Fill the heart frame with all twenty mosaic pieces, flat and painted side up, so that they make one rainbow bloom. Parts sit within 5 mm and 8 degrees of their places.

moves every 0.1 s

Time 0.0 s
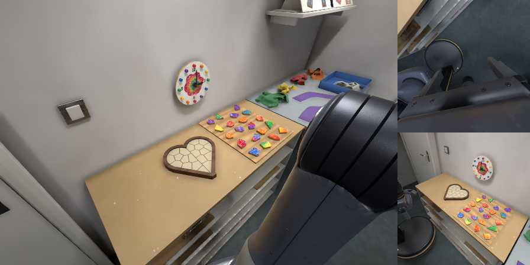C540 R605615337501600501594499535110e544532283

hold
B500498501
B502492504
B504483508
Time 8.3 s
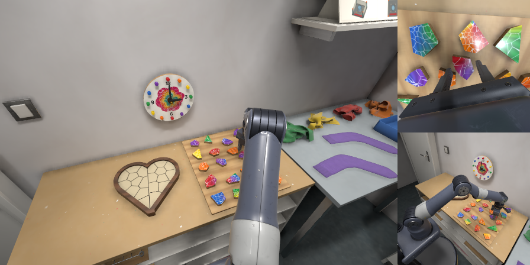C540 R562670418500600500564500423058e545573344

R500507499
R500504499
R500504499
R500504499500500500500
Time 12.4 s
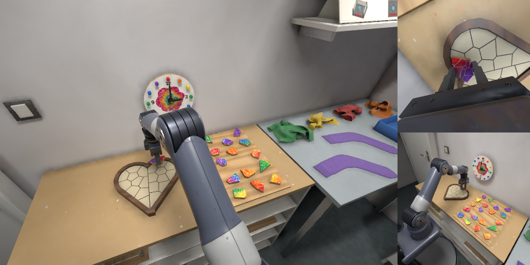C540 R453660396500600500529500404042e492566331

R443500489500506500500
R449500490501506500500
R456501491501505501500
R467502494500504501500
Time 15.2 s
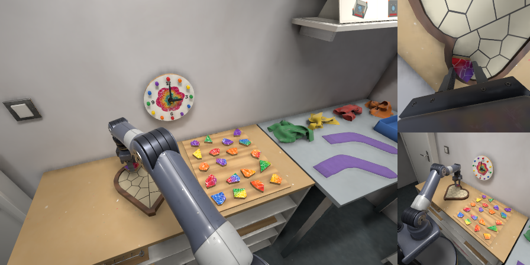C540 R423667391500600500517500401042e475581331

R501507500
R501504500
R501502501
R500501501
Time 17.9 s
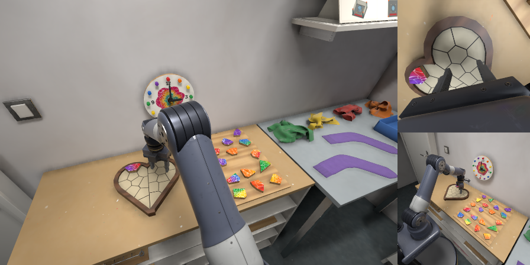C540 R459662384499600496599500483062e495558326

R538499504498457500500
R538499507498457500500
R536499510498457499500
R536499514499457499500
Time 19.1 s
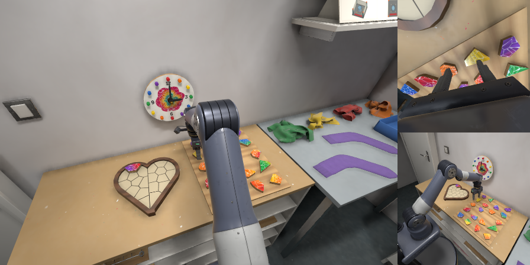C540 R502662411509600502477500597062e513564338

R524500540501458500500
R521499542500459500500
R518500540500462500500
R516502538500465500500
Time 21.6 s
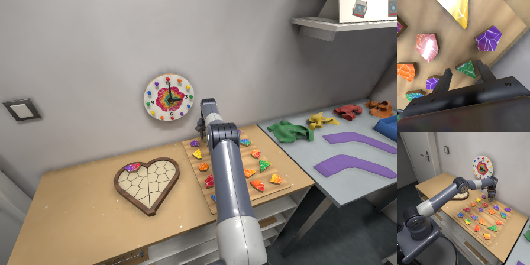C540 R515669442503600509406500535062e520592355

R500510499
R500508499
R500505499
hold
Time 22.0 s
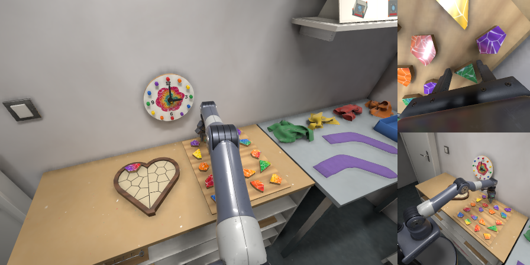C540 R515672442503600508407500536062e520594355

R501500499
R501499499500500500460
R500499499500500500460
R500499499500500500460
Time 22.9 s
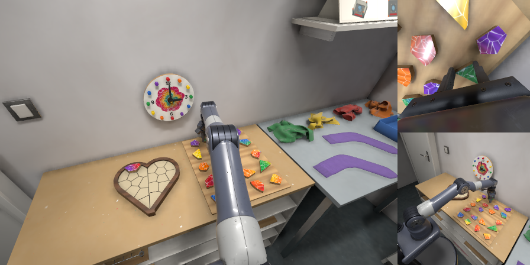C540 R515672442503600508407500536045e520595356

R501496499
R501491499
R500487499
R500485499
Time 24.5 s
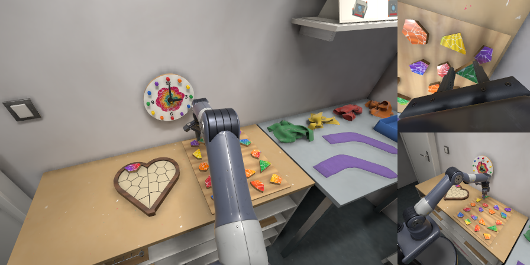C540 R506661428505600507422499563045e516574346

R466497446500536500500
R466499447499536500500
R465499448499537500500
R465499451500537500500
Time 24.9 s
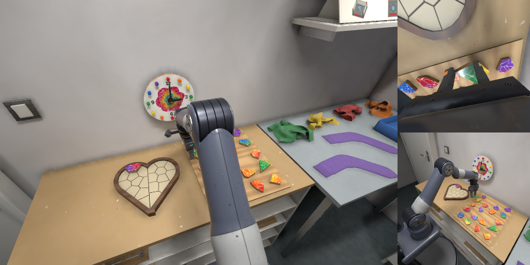C540 R489661403509600503473499596045e508560334

R464500451500537500500
R465500453499537500500
R464499454499537500500
R462499455500537500500
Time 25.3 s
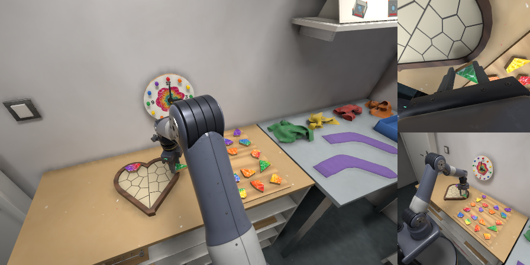C540 R473661382509600498528499596045e501554324

R463499458500536500500
R462499459500537501500
R463500462500536501500
R465500465500535500500
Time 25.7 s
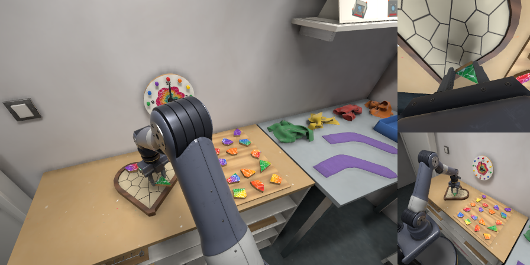C540 R458661367507600495569499572045e494551316

R468503470500532500500
R473506475500528501500
R480508481500521501500
R485509486500515500500
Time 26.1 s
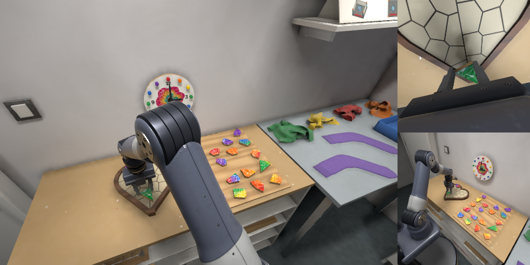C540 R445664355503600492594499535045e488552312

R491507491500510500500
R496504496500505501500
R499501498
hold
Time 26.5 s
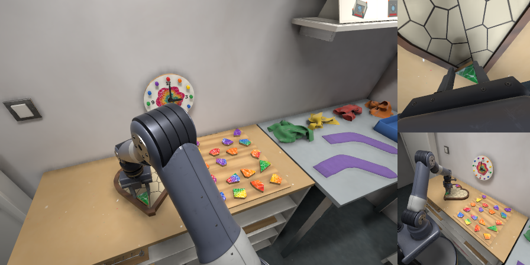C540 R443666353502600492596500528045e487553312

R501499500500500500500
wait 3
R502500500
hold
hold
R501499500
hold
hold
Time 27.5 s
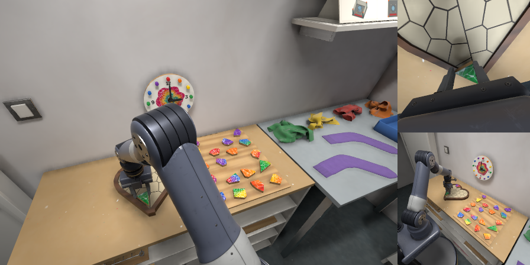C540 R443666353502600492596500528045e487553312

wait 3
R501499500
R501499501
R501501501
R501503500500501500500
R501505500
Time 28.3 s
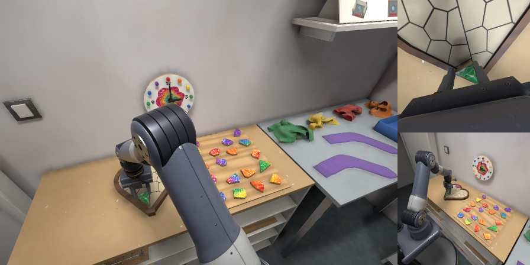C540 R443667354502600492596500528045e486553313

R501505500500500500500
R501505500
R501504499
R501502498
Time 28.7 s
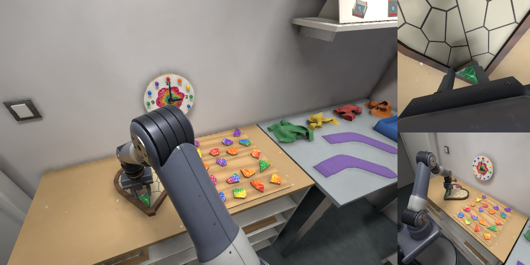C540 R443669354503600492596500528045e485554314

R501501497
hold
hold
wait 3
R501499499500500500510
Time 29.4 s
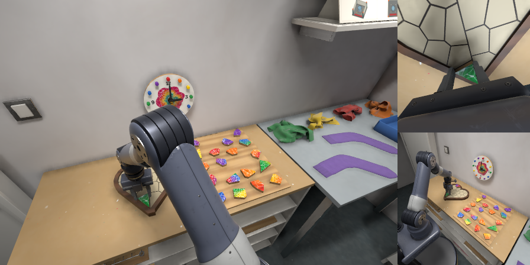C540 R443670353503600492596500528045e485554313

R501499499500500500507
hold
hold
R501498500
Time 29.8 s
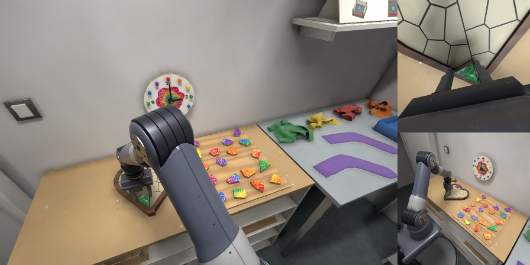C540 R443670353503600492596500528052e485554313

R501496500
R501492500
R501487499
R501484499
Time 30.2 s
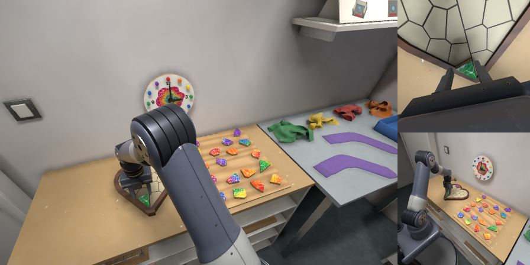C540 R443665353503600492596500528052e486553312

R501486500
R501491500
R500495500
hold
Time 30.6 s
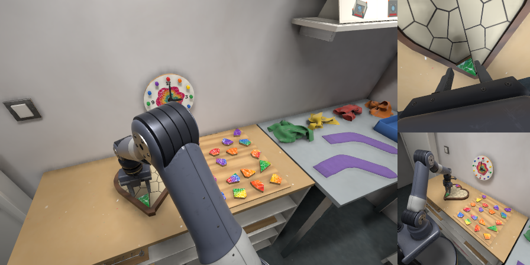C540 R443662353503600492596500528052e488551311

hold
hold
B500497500
B500486500
B500472500
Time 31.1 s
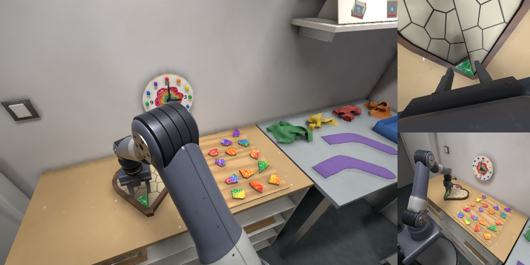C540 R444662353503600492596499528052e487551311

B499458500
B499449500
B499443501
B500441501
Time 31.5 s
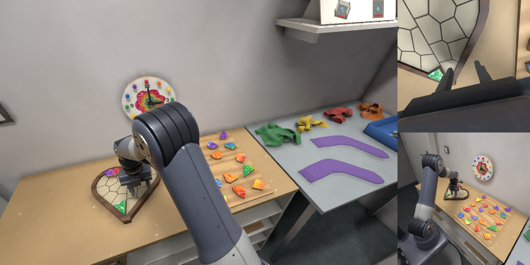C540 R443662353503600492596500528052e485551310

B499442500
B499448500
B500460500
B500472501
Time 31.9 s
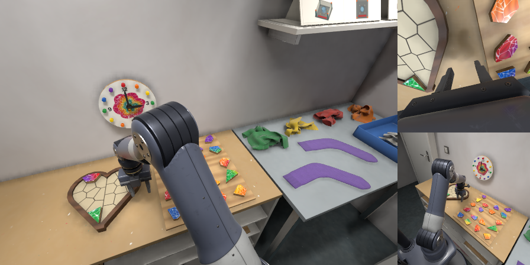C540 R443662353502600492596500528052e486551310

B500485500
hold
hold
hold
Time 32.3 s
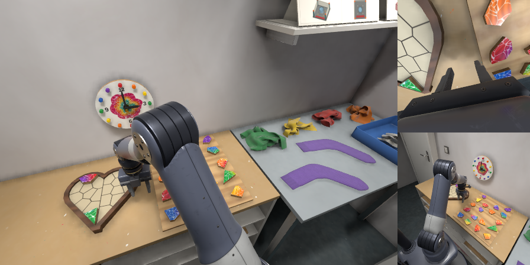C540 R443662353503600492596500528052e488551311

hold
R502499500
R504499503
R507499508501502500506
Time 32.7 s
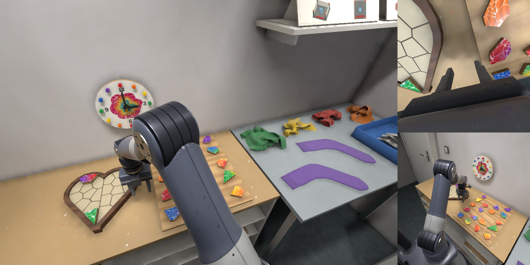C540 R444662354503600492596500528052e488551311

R514500517502504501500
R521500527502506501500
R528499537503507501500
R534499544505509501500
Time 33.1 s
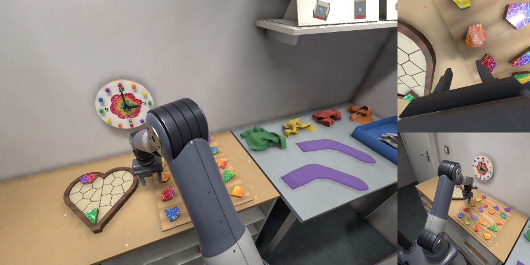C540 R454662368501600496598500518058e492552316

R536500547506509501500
R537500547506509500500
R537500548507509500500
R536499548507510500500
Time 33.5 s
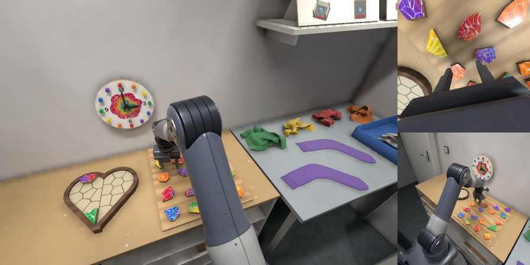C540 R470662389500600505600500504058e500554324

R536499546507510500500
R536500546506509500500
R537500547505509500500
R536500547504509500500
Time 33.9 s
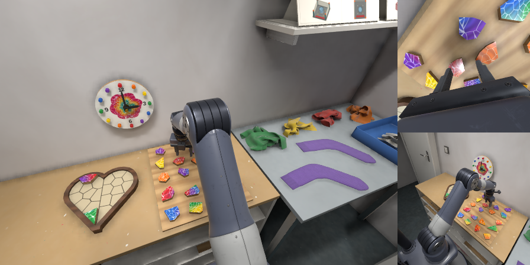C540 R483663407501599512600500491058e506560333

R537499548504510499500
R536499546502510499500
R535499544501509500500
R534500542501509500500
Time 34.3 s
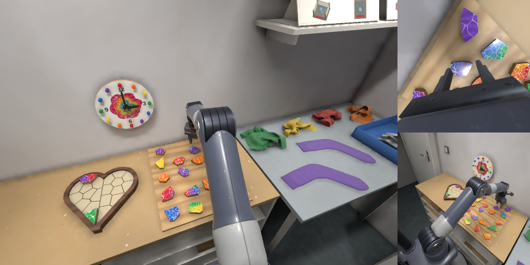C540 R501662431504599515597500475058e513571344

R530501537501508500500
R525502531501506500500
R519504524501505500500
R514505517501504500500
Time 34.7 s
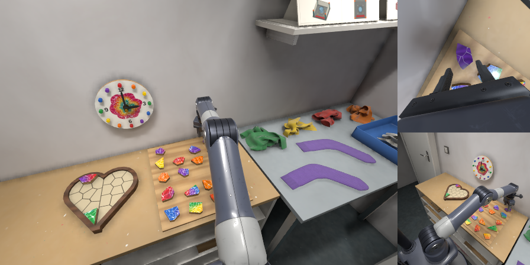C540 R510664442505599515594500466058e518586352

R509504511500503500500
R505501506
hold
hold
R500500499
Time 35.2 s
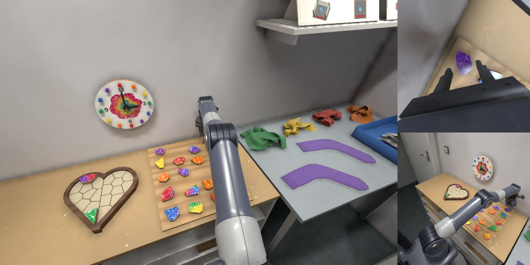C540 R513665446505599514593500464058e519592355

hold
hold
hold
R499499499
hold
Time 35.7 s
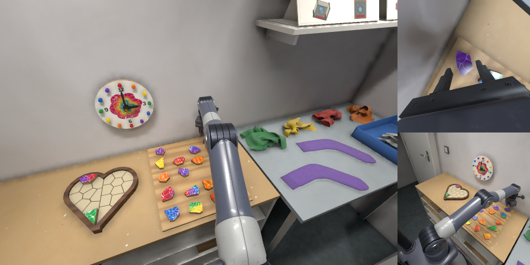C540 R513665446505599514593500464058e519592355

hold
hold
R500500498
R500501498
R500503498
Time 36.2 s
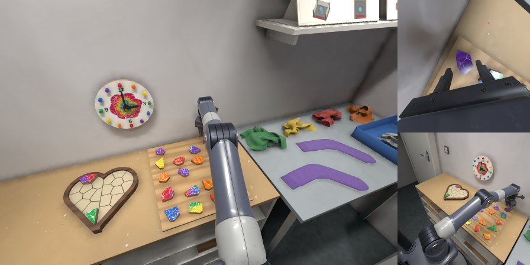C540 R512665446505599514593500464058e519592355

R501506499501501499500
R501508499
R500509499500500500500
R500509499
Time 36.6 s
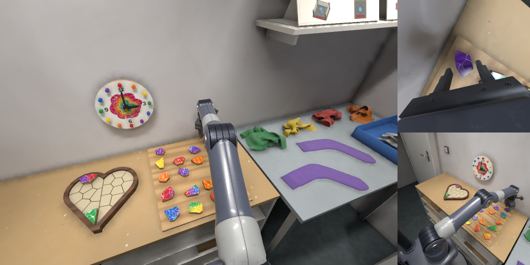C540 R512669446506599515593500463058e518593355

R501508499
R501505499
R500502499
hold
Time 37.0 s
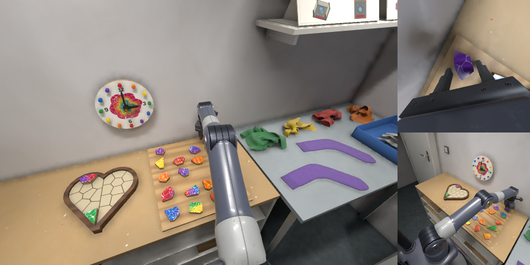C540 R512672446506599515593500463058e518594355

R500499499500500500460
R501499499500500500460
R501499499500500500460
R500499499500500500460
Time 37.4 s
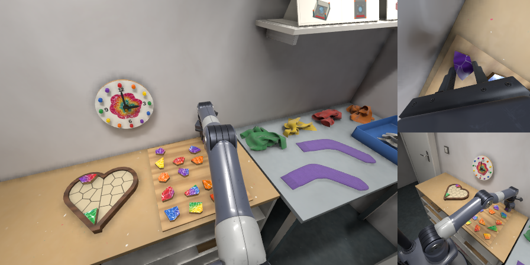C540 R513672446506599515593500463040e518594355

R500499499500500500490
R500499499500500500490
R500499499500500500490
R500497499
R500495499
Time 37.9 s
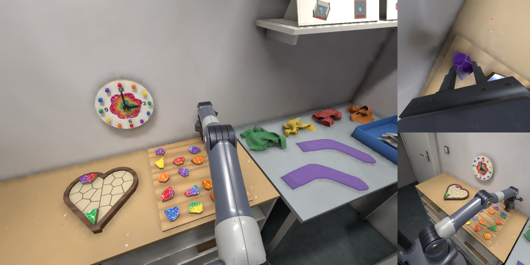C540 R512672445506599514593500463039e518594355

R501491500
R501489500
R500487499
R500487499
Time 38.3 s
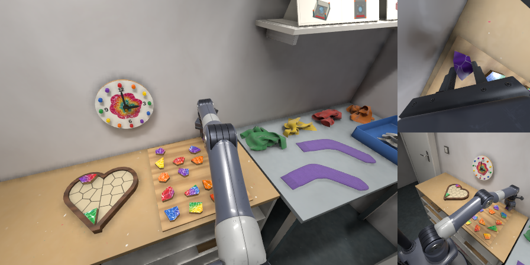C540 R512667446506599514593500463039e518592355

R500490499
R501494499
hold
hold
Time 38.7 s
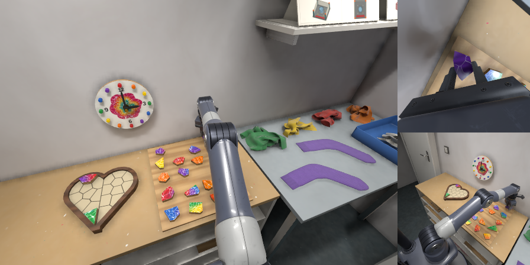C540 R513665445506599514593500463039e518591354

R500499500
hold
R500499499
hold
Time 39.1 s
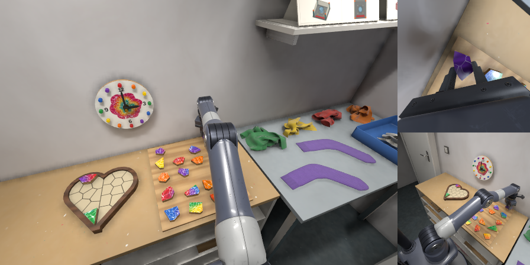C540 R512665446506599514593500463039e518592354

R501497497
R502495495
R503491492
R504490488
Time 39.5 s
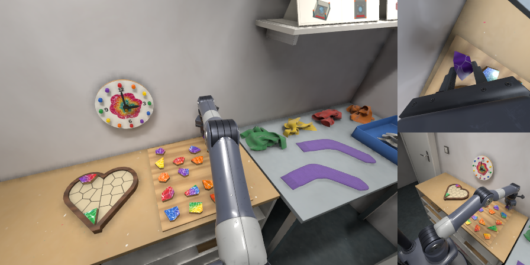C540 R513662443506599515593500463039e519588353

R504491488
R504494489
R503497493
hold
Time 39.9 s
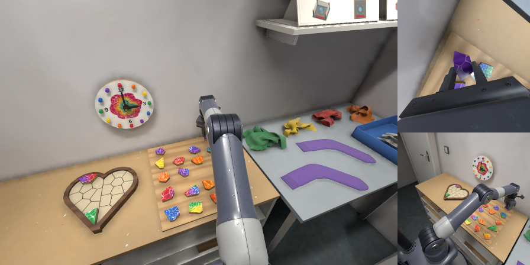C540 R515660440506599514593500463039e520581350

hold
R500499499 B500501500
B500510500
B500525500
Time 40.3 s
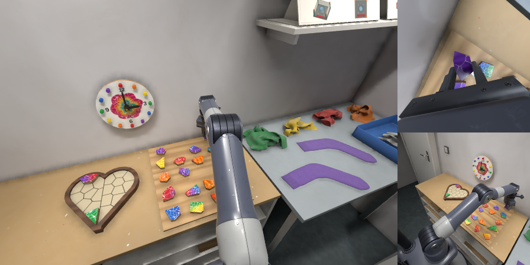C540 R514661440506599514593500463039e519581350

B499539500
B499547500
B499546500
B500537500
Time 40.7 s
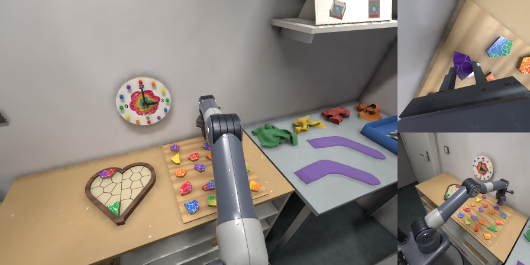C540 R515660440506599514593499463039e522580351

B500521500
hold
hold
hold
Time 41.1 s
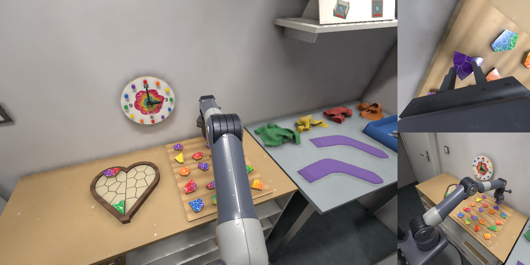C540 R515660440506599514593500463039e520581350

hold
hold
hold
hold
R496499497
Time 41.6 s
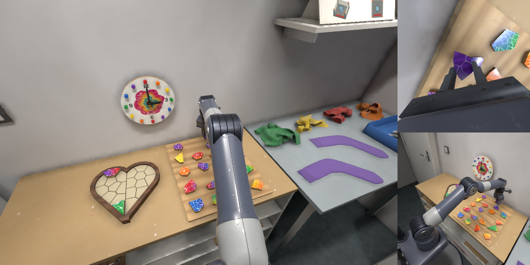C540 R515660440506599514593500463039e520581350

R490499494500499500500
R479499487500498500500
R467499481500497500500
R455499475500496500500
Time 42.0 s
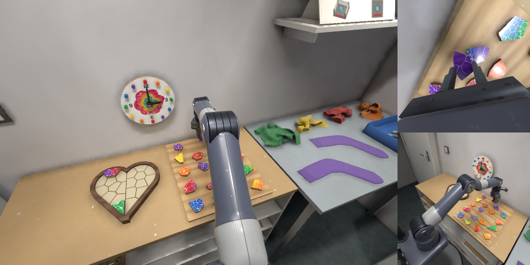C540 R505660435506599515594500466039e515576347

R448499470500496500500
R444499468500496500500
R443499468500495500500
R444499469500495501500
